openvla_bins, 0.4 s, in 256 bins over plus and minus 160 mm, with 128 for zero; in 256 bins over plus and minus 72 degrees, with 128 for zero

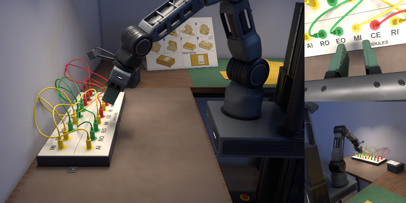R -130 -15 828, -45 82 35, 0 -39 92, 28. Base. Camera 442, 0 -92 -40

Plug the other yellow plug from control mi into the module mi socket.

189 74 111 128 128 128 75 128 128 128
